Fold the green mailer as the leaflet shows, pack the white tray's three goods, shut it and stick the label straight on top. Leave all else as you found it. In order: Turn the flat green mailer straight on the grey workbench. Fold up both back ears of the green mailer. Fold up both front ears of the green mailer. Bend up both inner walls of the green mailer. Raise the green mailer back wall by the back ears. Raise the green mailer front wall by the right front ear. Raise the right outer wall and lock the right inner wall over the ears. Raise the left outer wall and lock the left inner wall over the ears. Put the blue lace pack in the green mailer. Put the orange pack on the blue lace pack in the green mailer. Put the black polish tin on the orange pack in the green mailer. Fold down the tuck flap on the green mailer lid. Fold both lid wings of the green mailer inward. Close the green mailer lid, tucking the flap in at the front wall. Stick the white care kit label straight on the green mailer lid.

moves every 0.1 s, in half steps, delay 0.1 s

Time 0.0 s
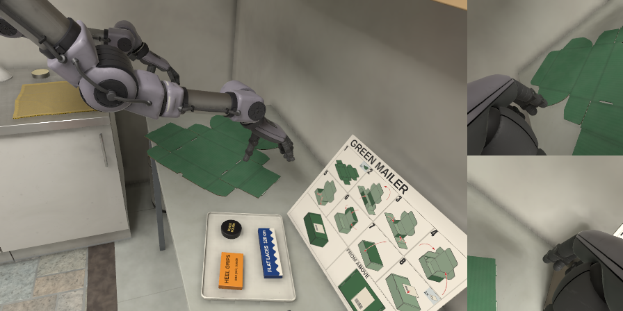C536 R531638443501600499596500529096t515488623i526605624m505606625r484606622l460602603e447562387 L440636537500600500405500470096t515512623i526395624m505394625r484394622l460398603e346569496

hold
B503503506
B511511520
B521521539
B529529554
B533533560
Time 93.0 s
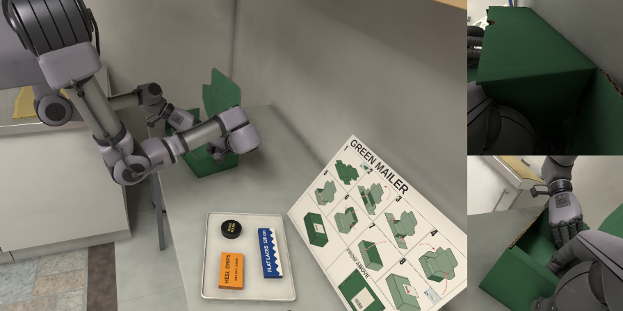C536 R495668471490598518449480584009t515536624i522560624m505560624r488544557l472541551e443624409 L478674521566560545444499583000t516460624i521447625m505449626r488457555l472460551e373626471

hold
R500504500
R500510500
R500514500
R500518500
R498520500
R498524500
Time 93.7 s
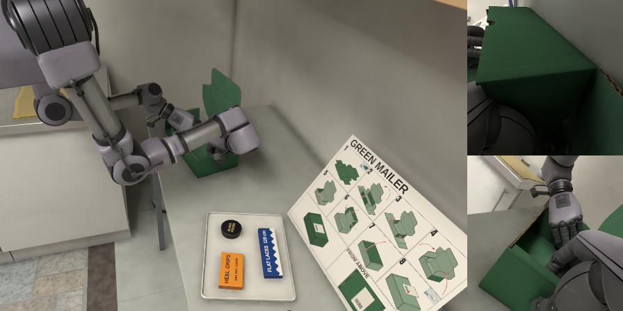C536 R495668471492598519449480583009t515536624i522560624m505560624r488544557l472541551e442624409 L478674521566560545444499583000t516460624i521447625m505449626r488457555l472460551e373625471

R498528500
R498530500
R498532500497502508500
R498534500
hold
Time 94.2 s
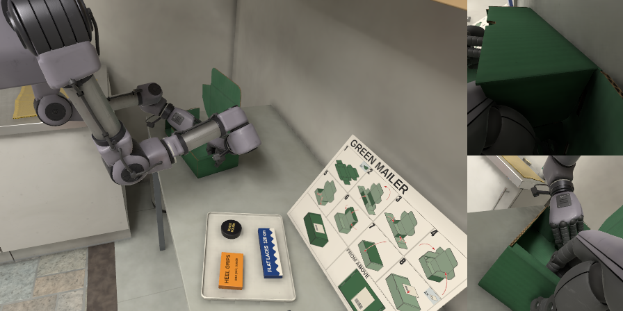C536 R495668472493598519448480583008t516536624i522560624m505559623r488544556l472541551e442624409 L478674521566560545444499583000t515461624i521447625m505449626r488457555l472460551e373625471

Lt503484493m500508496
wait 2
R498524500499502512500t503533484i499492496m500490495
R496516502501502512500t502529488i500494498m500492497
R498508502505504514500t502525490i500496498m500494497
R498500500509504515500t502523491i500497499m500495497
R498498500507502513500t502522492i500498499m500496498
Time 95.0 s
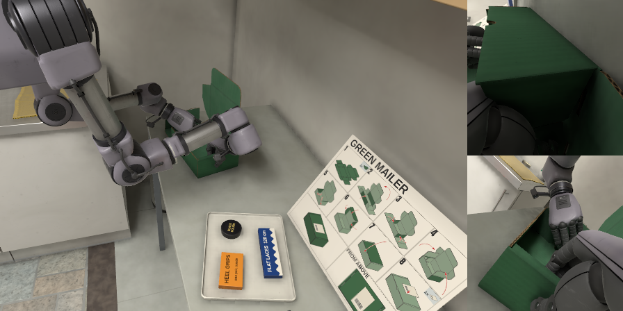C536 R495668471489597521449476583010t515535624i522561624m505560624r488544557l472541551e444624407 L478674521566560545444499583000t516461623i521447625m505449626r488457555l472460551e373626471

R498500502t502520493
Rt502519493i500498499
Rm500496498
Rt502518494i500499500
L498508498
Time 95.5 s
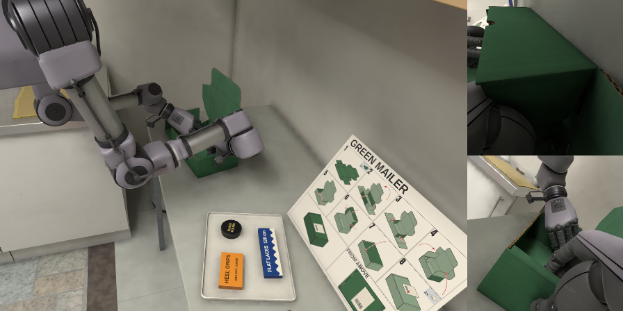C536 R495668471486596523450473582012t515535625i522562624m505561624r488544556l472541551e445624406 L478674521566560545444499583000t516461623i521447625m505449626r488457555l472460551e373626471

Rt502517494
L498506498
hold
R498508502m500496498
R498516502
R498524502
R498530500
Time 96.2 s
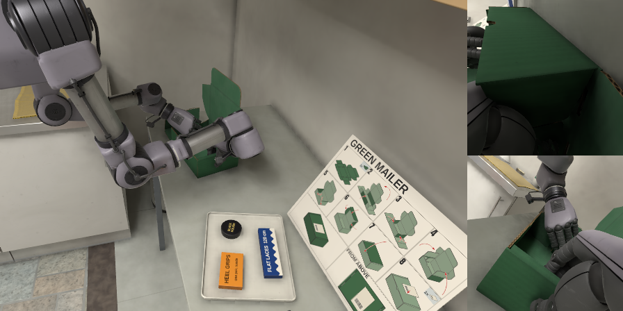C536 R495668472487596524450472582012t516535625i522562624m505561624r488544556l472541551e445624406 L478674521566560545444499583000t516461623i521447625m505449626r488457555l472460551e373625471

R496534500498502502500
R496538500494502503500m500497499
R496542502491502505500
R496544502491502507500
R498500502500500500500 L498500502500500500500
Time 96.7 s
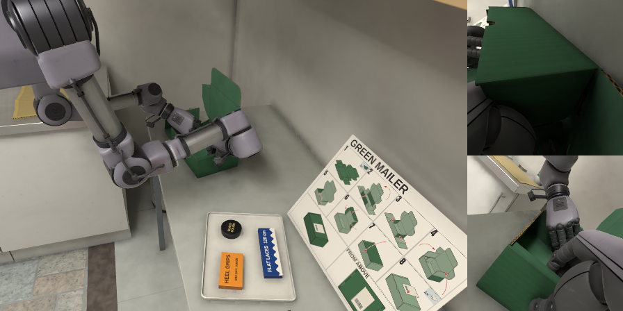C536 R495668472491597524448475582011t517535625i522562624m505561624r488544556l472541551e443624407 L478674521566560545444499583000t516461623i521447625m505449626r488457555l472460551e373625471

R498500502
Rt500514495m500496498
hold
hold
R498504504493504505500 L500504498
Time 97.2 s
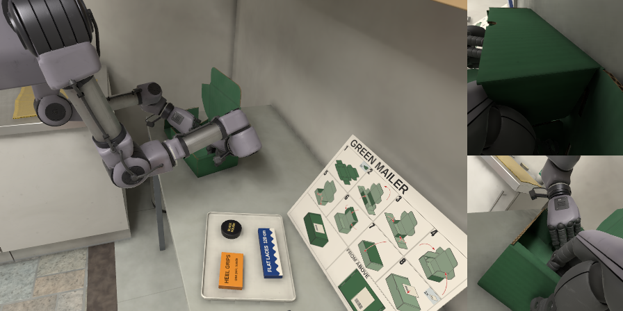C536 R495668472491597524448475582010t516537624i522563624m505562624r488544556l472541551e443624407 L478674521566560545444499583000t516461623i521447625m505450626r488457555l472460551e373626472

R497504506489506509500t501517494i500496499m500494498 L500506498t501484494
R495508506t502518494 L498506498
R496510504495502506500t502519493
R496512502t503520493
R496514502
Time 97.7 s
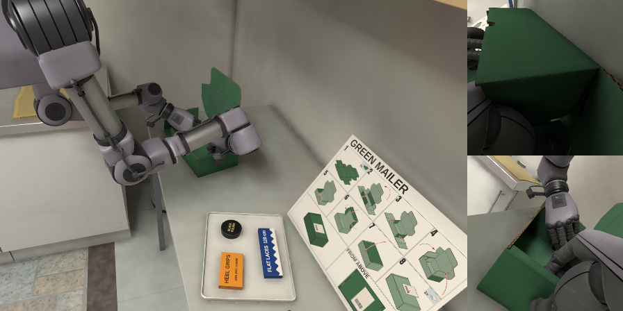C536 R495668473489597520451478584009t516536625i522561624m505560624r488544555l472541551e443624409 L478674521566560545444499583000t516461623i521447625m505450626r488457555l472460551e373626472

R494516501
R494518499t501520492m500496498
R494520499
R494522499
R494524499
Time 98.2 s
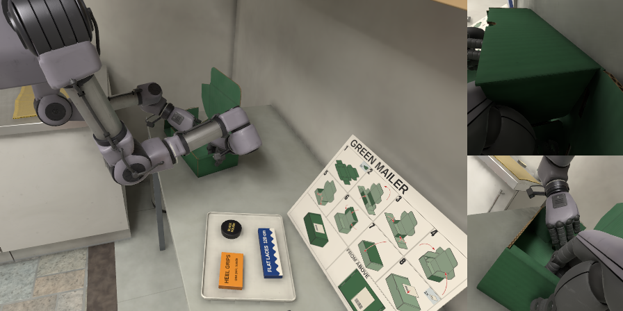C536 R495668473490597520450478584009t516536624i522560624m505560624r488544555l472541551e443624409 L478674521566560545444499583000t516461623i521447625m505450626r488457555l472460551e373626472

R492526499
R492528499
R492530499t501520493
hold
R492532499
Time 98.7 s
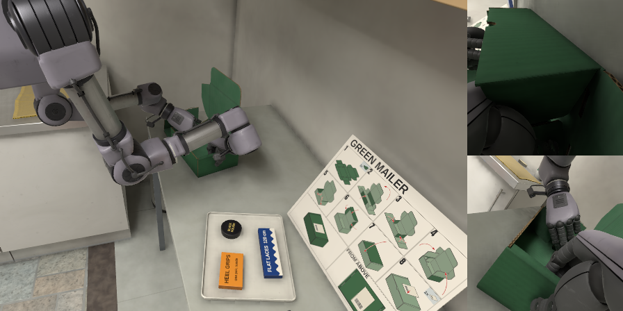C536 R495668473491597521450478584008t516536624i522560623m505559623r488544556l472541551e443624409 L478674521566560545444499583000t516461623i521447625m505450626r488457555l472460551e373626472

hold
hold
hold
R490528501
hold
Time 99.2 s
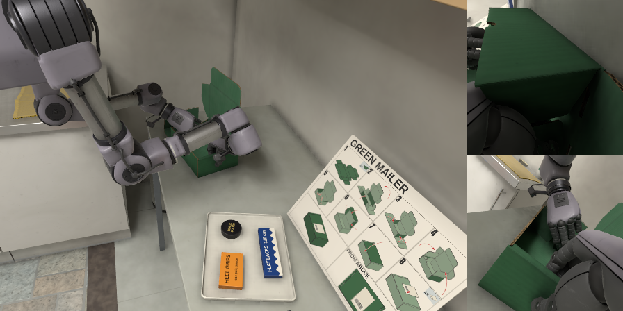C536 R495669472491598520450478584006t515537624i522559623m505558623r488545557l472541551e443624409 L478674521566560545444499583000t516461623i521447625m505450626r488457555l472460551e373626472

hold
R490530501t501518494i500501500
R490532501495502506500t501517494m500499499
R490534501493502505500t501516494
R488536501491502505500m500499500
R488536501t501515495i500501500
R488536501m500499500
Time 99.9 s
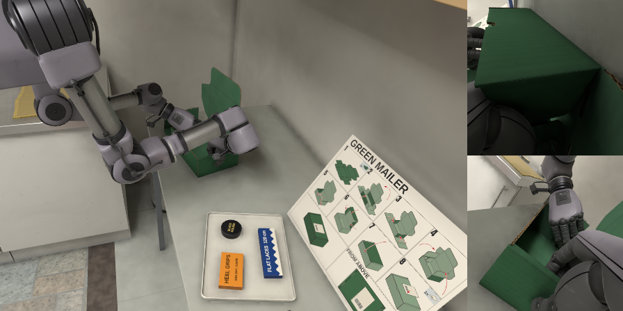C536 R495669473493598518449481584007t515537624i522560623m505558623r488544556l472541551e442624410 L478674521566560545444499583000t516461623i521447625m505450626r488457555l472460551e373626472

R488536499
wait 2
R490528497499502512500t501513496i500502501m500501500
R492520495501502512500t501511497i500503501m500502500
R492518495501502512500t501510498m500502501
Rt501509498m500502501
